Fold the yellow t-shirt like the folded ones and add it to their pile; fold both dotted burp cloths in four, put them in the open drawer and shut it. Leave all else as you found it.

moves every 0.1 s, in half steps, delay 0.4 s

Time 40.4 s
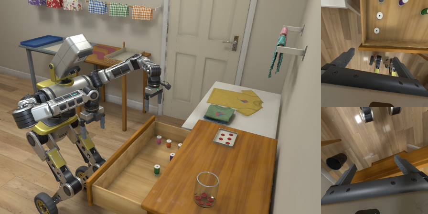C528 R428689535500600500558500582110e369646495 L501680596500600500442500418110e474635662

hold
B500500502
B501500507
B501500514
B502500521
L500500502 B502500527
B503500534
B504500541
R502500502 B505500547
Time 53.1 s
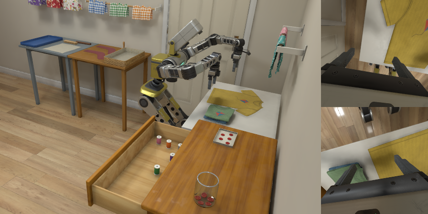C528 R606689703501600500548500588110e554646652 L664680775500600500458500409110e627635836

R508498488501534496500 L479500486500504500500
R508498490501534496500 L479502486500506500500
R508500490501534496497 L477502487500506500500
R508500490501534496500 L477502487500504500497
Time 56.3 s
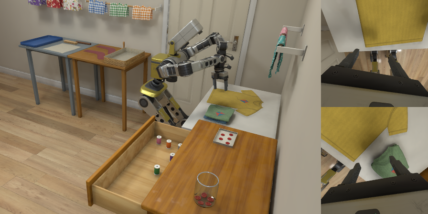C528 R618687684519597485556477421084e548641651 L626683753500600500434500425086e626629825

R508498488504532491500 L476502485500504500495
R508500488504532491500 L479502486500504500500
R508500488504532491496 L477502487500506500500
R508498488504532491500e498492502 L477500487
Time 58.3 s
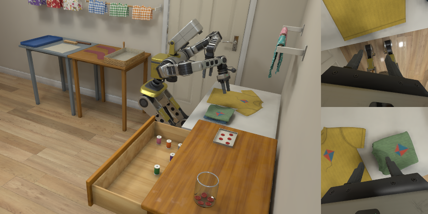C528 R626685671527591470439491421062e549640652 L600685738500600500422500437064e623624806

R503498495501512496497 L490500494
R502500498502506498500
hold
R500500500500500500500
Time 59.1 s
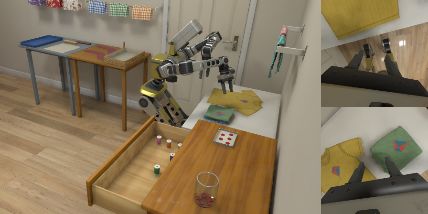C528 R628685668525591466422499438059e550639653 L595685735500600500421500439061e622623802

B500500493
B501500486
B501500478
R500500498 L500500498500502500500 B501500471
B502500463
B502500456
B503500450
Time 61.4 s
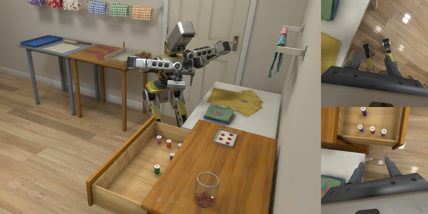C528 R520685624491591459402499519059e458639672 L550685692500600500402500520061e618623716

B504500429
B503500434
B503500439
B503500444
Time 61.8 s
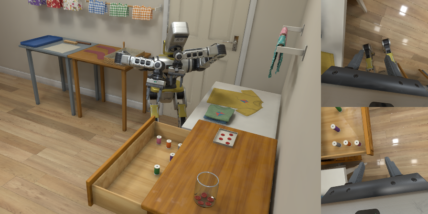C528 R492685628483591462408499539059e439639691 L535685688500600500408500540061e604623695

R502500500 B503500451
B502500458
R502500500 B501500464
B501500471
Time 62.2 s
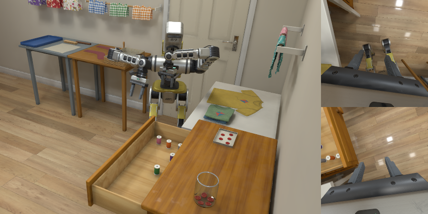C528 R467685637476591465417499556059e427639708 L520685688500600500418500557061e590623682

B501500479
R502500498 L502500500 B501500487
R502500498500498500500 B501500494
R502500500 B508500499
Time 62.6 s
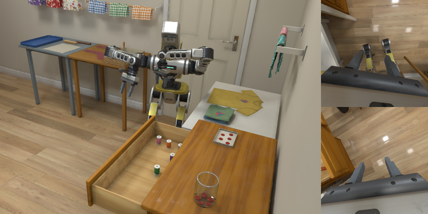C528 R452685645472591469424499565059e422639719 L511685689500600500425500566061e581623675

B522500501
B538500500
B549500500
B555500500
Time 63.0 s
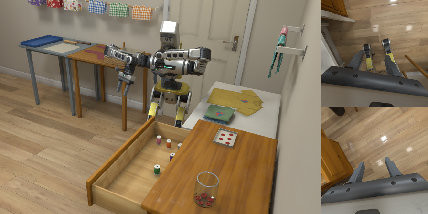C528 R448685647471591469426499567059e420639720 L509685689500600500428500569061e579623673

B555500500
B549500500
B538500500
B522500500
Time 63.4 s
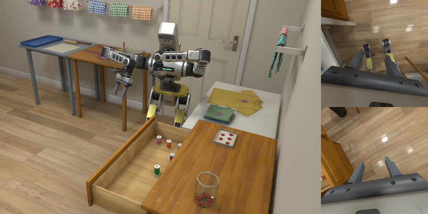C528 R443685628471591469426499567059e416639702 L504685670500600500427500569061e574623655

hold
hold
hold
hold
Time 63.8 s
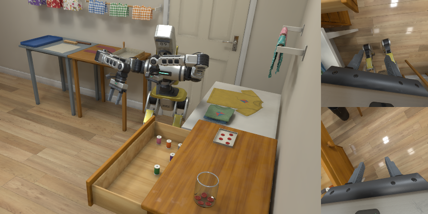C528 R439685612471591470426499567059e411639686 L500685654500600500427500569061e570623638

hold
hold
B500500501
B500500505
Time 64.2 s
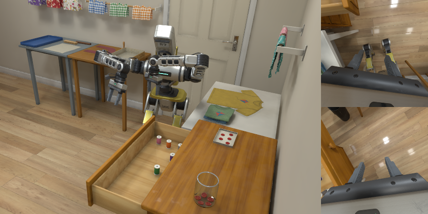C528 R439685612471591469426499567059e411639686 L500685654500600500427500569061e570623639

B501500510
B501500516
B502500522
R502500500 B502500528
B502500533
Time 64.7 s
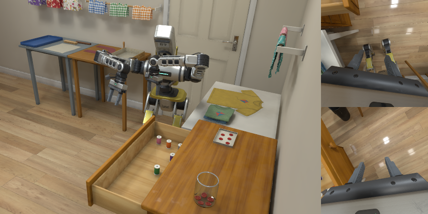C528 R441685610472591469425499566059e412639685 L501685654500600500426500567061e571623640

B502500538
B503500544
L502500500 B503500549
R502500500 B504500553
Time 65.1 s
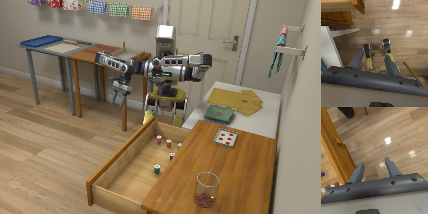C528 R450685604474591467420499560059e415639675 L506685652500600500421500562061e577623643

B504500558
B504500562
B504501566
B505501570
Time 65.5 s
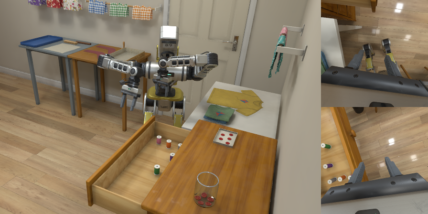C528 R468685593479591464412499548059e423639659 L517685649500600500414500550061e589623650

B505500574
R502500500 B505500577
B505500579
B505501581
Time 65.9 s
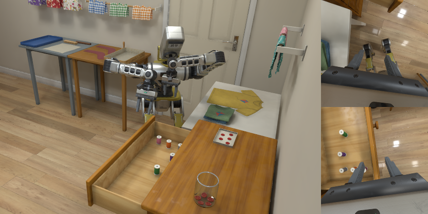C528 R494685583486591460405499531059e438639639 L532685647500600500405500533061e602623662

B505501584
B506501585
B506500587
B506500587
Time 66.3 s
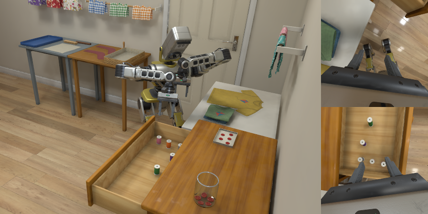C528 R532685578497591458400499505059e460639620 L551685650500600500400500507061e614623680

B505500588
B505501588
B506501588
B506500587
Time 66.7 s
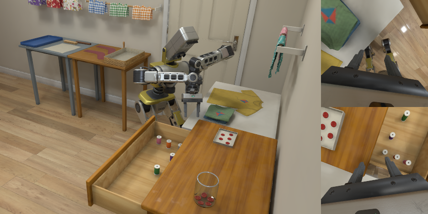C528 R565685582507591459402499482059e489639605 L567685656500600500401500484061e622623702

B506500586
B505500585
B505501583
B505501580
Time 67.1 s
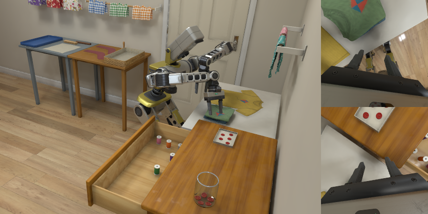C528 R600685595517591462410499457059e521639598 L584685667500600500409500459061e625623727

B505500578
B505500575
L500500500 B505500572
B505500568
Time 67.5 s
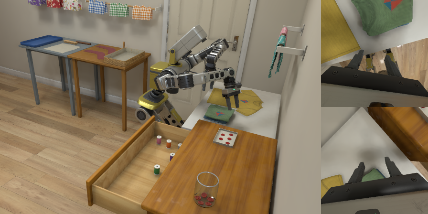C528 R629685616526591467423499436059e552639599 L596685682500600500421500438061e621623749

B504500565
R500500498 B504501561
B504501556
B503500551
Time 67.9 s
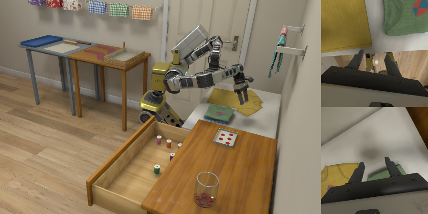C528 R650685639532591473438499421059e578639606 L603685696500600500437500423061e613623768

B503500546
B503500541
R500500500 B502500536
R500500498 L500500498 B502500531
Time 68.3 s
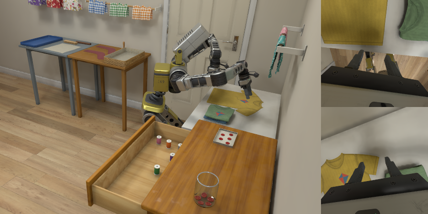C528 R663685660536591479452499412059e597639616 L607685709500600500451500413061e605623781

B502500525
B501500519
B500500514
R500498498 B500500508
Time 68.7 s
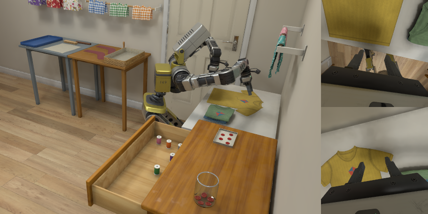C528 R669685675539591483462499407059e609639623 L608685717500600500460500408061e598623788

R500500498
hold
hold
hold
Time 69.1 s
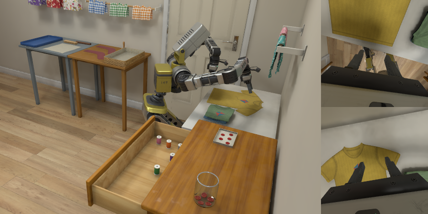C528 R670685681539591485467499406059e613639627 L608685720500600500465500407061e595623791

R515512501500500500497 L502514491500500500496
R529526502500500498500 L504528483500500500491
R542542503499502496496 L505544476
R548552504499502496490 L507556474500500500494
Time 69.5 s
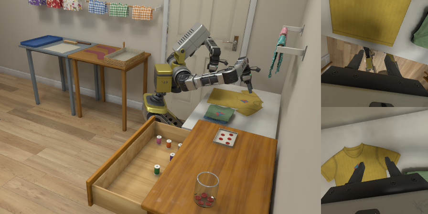C528 R671685681539591485467499406058e613639626 L608685720500600500464500407061e595623791

R548558504499502496500 L505562474
R542560503499500494496 L505564478500500500496e518520471
R535562500499500494500 L502564483
R529562500 L499564488
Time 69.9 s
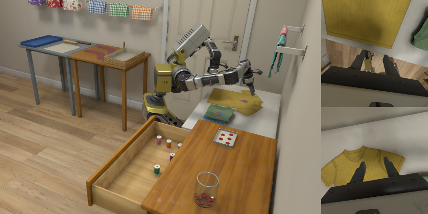C528 R680694682541590484466499406046e616643630 L609695715500600500464500407046e599626786

R520558500502502498500 L498558492
R514552499 L499550494
R508540500 L499538496
R504528501 L498528498
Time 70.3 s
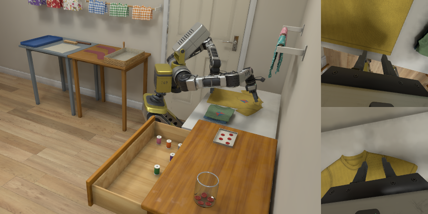C528 R687708682543589483465500406042e620649633 L609709712500600500464500407042e603632781

R502514500 L498514500
L500504500
hold
hold
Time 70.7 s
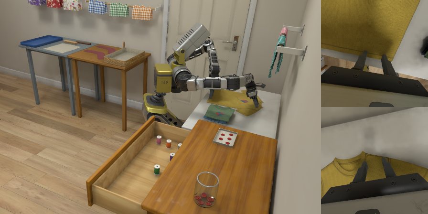C528 R688715682544588484465500406042e621654634 L609716711500600500464500407042e605636778

hold
R500502500 L500502500
R500506500 L500504500
R500508500 L500504500
R500506500 L500504500
R500506500
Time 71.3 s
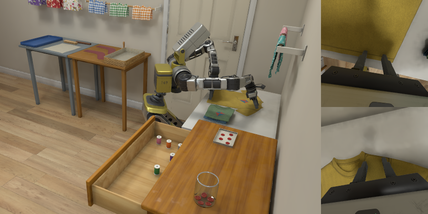C528 R688716681544588484465500406042e621654634 L609717711500600500464500407042e605636778

R500506500 L500502500
R500506500 L500504500
R500504500
R500504500 L500504500
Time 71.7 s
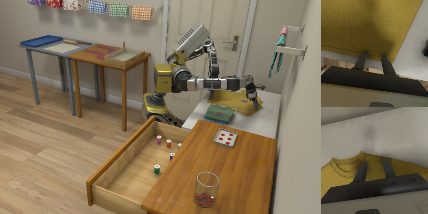C528 R689717681544588484465500406042e621655634 L609717711500600500464500407042e606636778

R500504500 L500504500
L500504500
hold
hold
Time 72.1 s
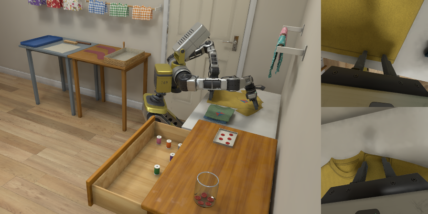C528 R689718681544588484465500406042e621655634 L609718711500600500464500407042e606637778

hold
R500506500
L500504500
hold
L500506500
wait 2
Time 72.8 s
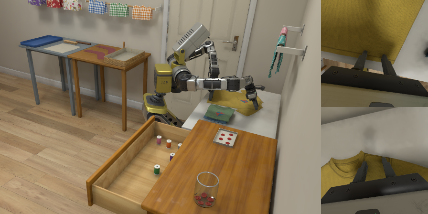C528 R689718681544588484465500406042e621655634 L609719711500600500464500407042e606637778

hold
R500508500
hold
hold
R500506500
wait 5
R500508500500500500494 L500506500500500500494
hold
hold
hold
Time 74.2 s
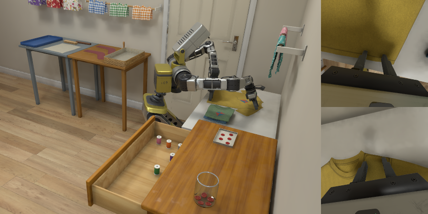C528 R689718682544588484465500406042e621655634 L609719711500600500464500407042e606637778

R500506498500500502495 L500504502500500500495
hold
hold
R500508500
R500508500500500502495 L500506500500500502495
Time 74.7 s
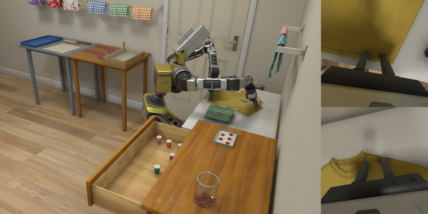C528 R689718682545588483465500407032e621655634 L609719711500600500465500407031e606637778

hold
R500506498
hold
R500508500498500500494 L500504500500500500494
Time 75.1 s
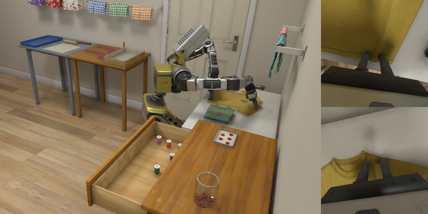C528 R689718682544588484465501407027e621655634 L609719711500600500465500406027e606637778

hold
hold
hold
R500508498500500502495 L500504502500500500495
hold
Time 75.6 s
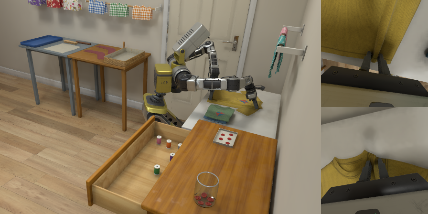C528 R688718682544588483465500407021e622655635 L609719711500600500465500406021e606637778

hold
L500506500
R500508498500500500495 L500506502502500500495
hold
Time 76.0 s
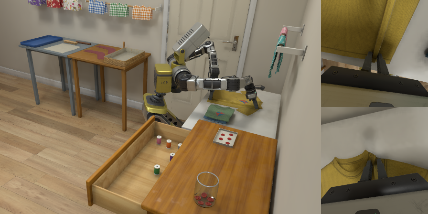C528 R688718682544588483465500407016e621655634 L609719711500600500465500406016e606637778

hold
hold
hold
hold
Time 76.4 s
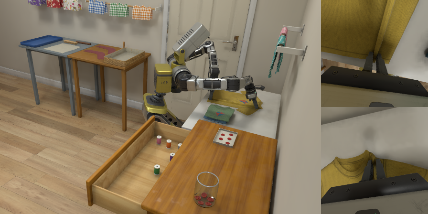C528 R688718682545588483465501406011e621655634 L609719711501600500465500406011e606637778

hold
R500510498
hold
hold
hold
hold
R500508498
hold
hold
R500510498
hold
hold
hold
hold
hold
R500508498
hold
R500510498
hold
hold
hold
hold
hold
R500508498
hold
R500510498
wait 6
R500508498
hold
R500510498
hold
hold
hold
hold
hold
L500508502
R500508498
L500506502
R500510498
R500510498500500502497 L500506502500500502497
R500510498500500502504 L500506502500500502497
hold
L502506502500500500497
hold
L500506502502500500504
R500508498498500502490 L500506502502500500495
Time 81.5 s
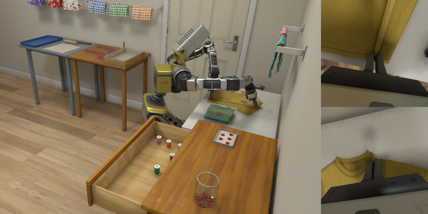C528 R688718682545588484465501406005e621655634 L609719711500600500465500406007e606637778

hold
hold
hold
R500510498
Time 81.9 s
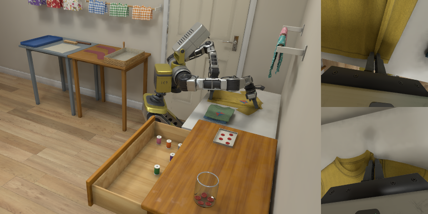C528 R688718682545588484465501406003e621655634 L609719711500600500465500406006e606637778

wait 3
R502500502 L501496504
R503488503 L504486507
R506472509500500502500 L505472513
R507458513 L503460516
R508456517 L506458519
R508460519 L507460521500498502500
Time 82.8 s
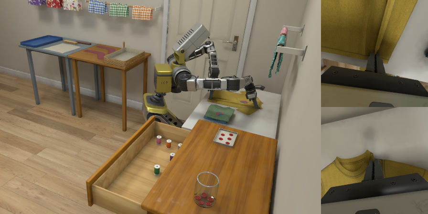C528 R689718682544588483465500406003e622655635 L609718712500600500465500406003e606637779

R511462522 L507462523
R511462524 L507462523500500500500
R510462526 L510462525
R510462526 L508464527e483482526
